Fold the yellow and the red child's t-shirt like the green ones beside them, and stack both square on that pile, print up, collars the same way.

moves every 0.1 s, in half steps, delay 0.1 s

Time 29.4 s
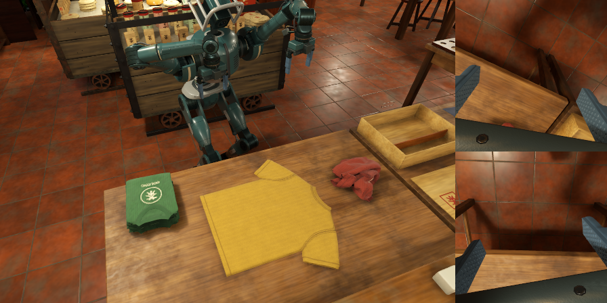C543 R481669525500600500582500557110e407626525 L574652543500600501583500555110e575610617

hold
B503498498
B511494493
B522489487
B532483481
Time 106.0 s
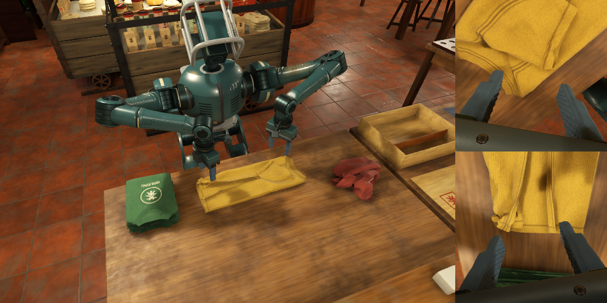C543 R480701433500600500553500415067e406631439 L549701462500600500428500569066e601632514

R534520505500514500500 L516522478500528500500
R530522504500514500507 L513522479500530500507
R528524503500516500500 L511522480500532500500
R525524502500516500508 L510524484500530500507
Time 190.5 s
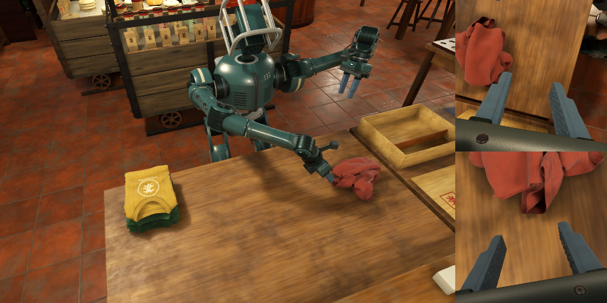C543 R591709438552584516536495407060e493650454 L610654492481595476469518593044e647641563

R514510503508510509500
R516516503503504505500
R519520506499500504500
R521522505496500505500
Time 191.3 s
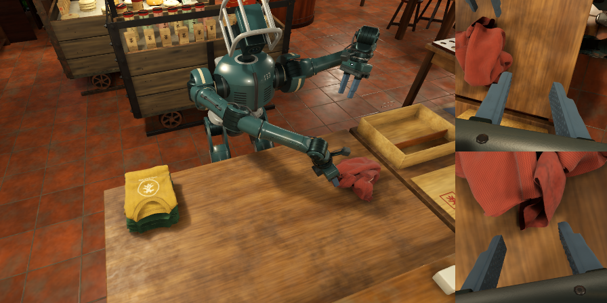C543 R599717440545588515532500405060e506656460 L611654492481595476469518593044e647641563

R513518504
R513518504
R511516504
R509514503
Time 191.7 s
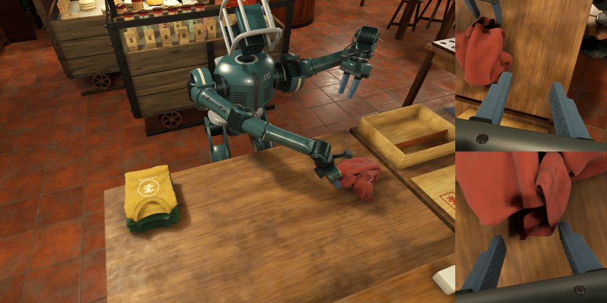C543 R602721441545588515532500405060e509659462 L611654492481595476469518593044e647641563

R506512502
R504508499
R503504499
hold
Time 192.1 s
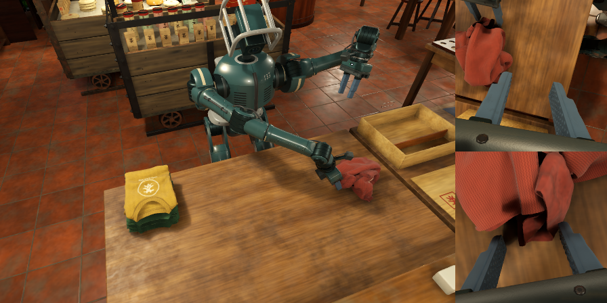C543 R603723441545588515532500405060e510660463 L611654492481595476469518593044e647641563

hold
hold
R500500500500500500493
hold
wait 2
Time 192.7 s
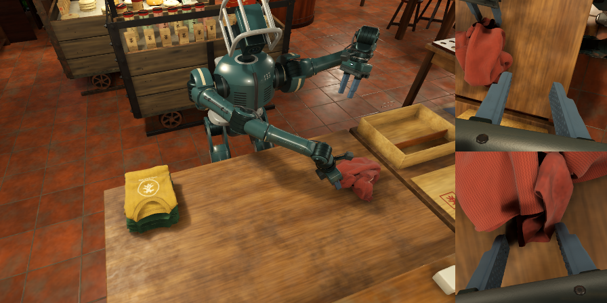C543 R603723441545588515532500405053e510660463 L611654492481595476469518593044e647641563

R500500500500500500492
hold
R500500500500500500493
hold
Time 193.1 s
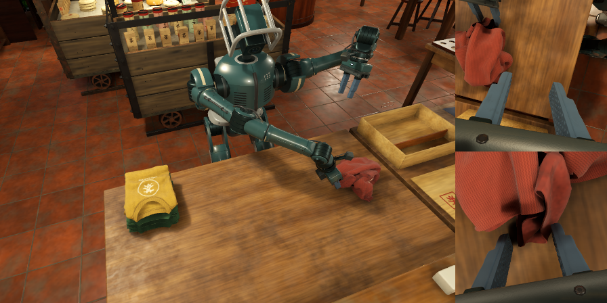C543 R603723441545588515532500405038e510660463 L611654492481595476469518593044e647641563

R499500502500500500492
hold
hold
hold
R501500498500500500492
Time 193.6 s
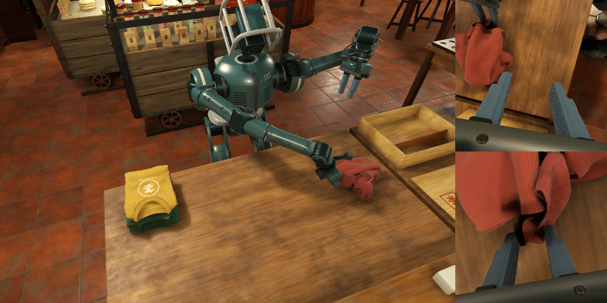C543 R603723441545588515532500405030e510660462 L611654492481595476469518593044e647641563

hold
hold
hold
R499500502500500500492
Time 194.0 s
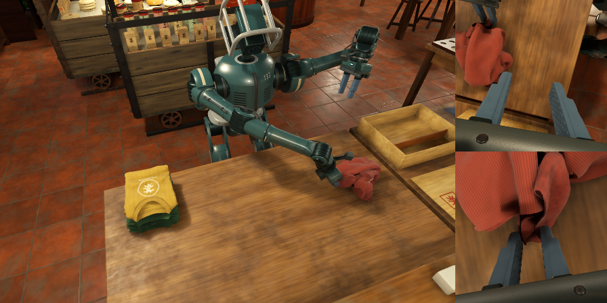C543 R603723441545588515532500405022e510660462 L611654492481595476469518593044e647641563

hold
hold
hold
R501500498500500500495
hold
